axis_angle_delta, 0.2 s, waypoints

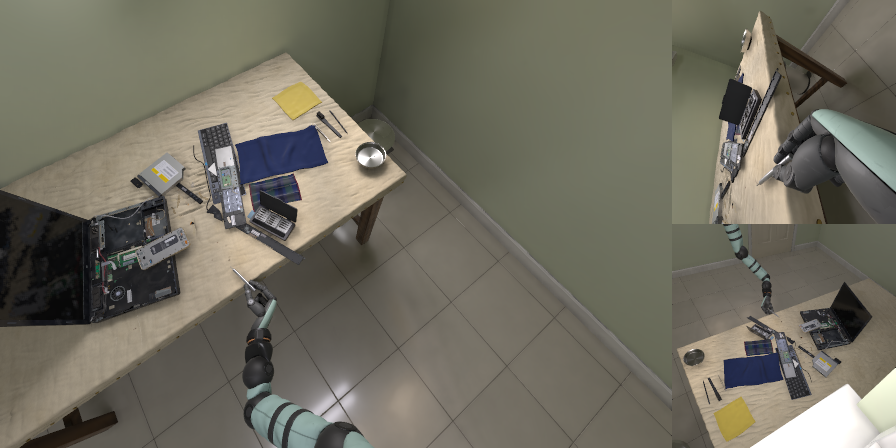R 502 97 768, 100 10 2, 9 -81 -57, 0, tips 15 38 124, 21 54 126, 5 53 124, -12 41 58, -27 38 53. Base. Camera 246 -34 1577, 30 -22 -93, -59 -81 0

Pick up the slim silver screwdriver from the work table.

position: 0.0 0.0 1.0; gripper: 0.0; thumb: 0.2 1.4 -0.5; index: -0.1 -0.8 -0.3; middle: 0.0 -0.5 -0.2; ring: 0.0 0.0 -0.1; little: 0.0 0.0 -0.1
